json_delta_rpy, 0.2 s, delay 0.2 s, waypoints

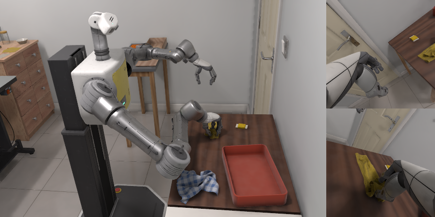R 534 77 800, 12 11 -99, 74 65 16, 10, tips 15 30 135, 26 55 136, 6 57 135, -12 52 132. L 485 421 923, 0 0 -100, -100 0 0, 51, tips 13 -17 134, 25 -84 135, 7 -85 135, -11 -85 131. Base. Camera 553 -1283 1681, -17 86 -47, 99 15 -8

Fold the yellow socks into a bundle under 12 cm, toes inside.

{"right": {"position": {"x": 0.6, "y": 0.6, "z": -5.9}, "rotation": {"roll": 0.3, "pitch": -0.4, "yaw": 0.0}, "grip": 0.00, "thumb": {"thumb_x": 2.5, "thumb_y": 22.1, "thumb_z": -6.5}, "index": {"index_x": -2.6, "index_y": -8.2, "index_z": -4.4}, "middle": {"middle_x": 0.0, "middle_y": -4.5, "middle_z": -2.0}, "ring": {"ring_x": 0.0, "ring_y": -0.1, "ring_z": -0.3}}, "left": {"position": {"x": 1.0, "y": -0.1, "z": -0.5}, "thumb": {"thumb_x": 0.3, "thumb_y": 0.3, "thumb_z": 0.0}, "index": {"index_x": 0.0, "index_y": -0.1, "index_z": 0.0}, "ring": {"ring_x": 0.0, "ring_y": -0.2, "ring_z": 0.0}}, "base": {"forward": -0.1, "left": -0.3, "turn_left": 0.0}}
